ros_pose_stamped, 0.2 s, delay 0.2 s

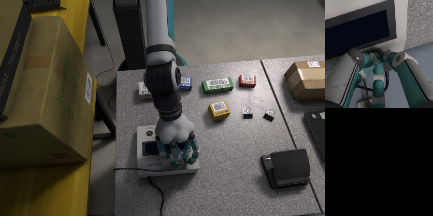R 59 -870 82, 15 -55 -82, 35 -75 56, 12, tips 0 -8 144, 10 -1 147, 18 20 149, -5 6 149, -13 -4 145. Camera 0 -1020 683, 3 47 -88, 100 -9 -1
pose: {position: {x: 0.0587, y: -0.8703, z: 0.0825}, orientation: {x: 0.934, y: 0.195, z: 0.020, w: 0.297}}
gripper: {position: 0.0125}
thumb: {thumb_x: 0.0000, thumb_y: -0.0082, thumb_z: 0.1443}
index: {index_x: 0.0101, index_y: -0.0006, index_z: 0.1470}
middle: {middle_x: 0.0178, middle_y: 0.0197, middle_z: 0.1490}
ring: {ring_x: -0.0054, ring_y: 0.0058, ring_z: 0.1488}
little: {little_x: -0.0131, little_y: -0.0036, little_z: 0.1452}

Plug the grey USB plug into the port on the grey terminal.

pose: {position: {x: 0.0599, y: -0.8687, z: 0.0812}, orientation: {x: 0.936, y: 0.204, z: -0.008, w: 0.288}}
gripper: {position: 0.0004}
thumb: {thumb_x: 0.0000, thumb_y: -0.0070, thumb_z: 0.1439}
index: {index_x: 0.0034, index_y: 0.0001, index_z: 0.1441}
middle: {middle_x: 0.0075, middle_y: 0.0104, middle_z: 0.1441}
ring: {ring_x: 0.0056, ring_y: 0.0029, ring_z: 0.1440}
little: {little_x: -0.0109, little_y: -0.0012, little_z: 0.1438}
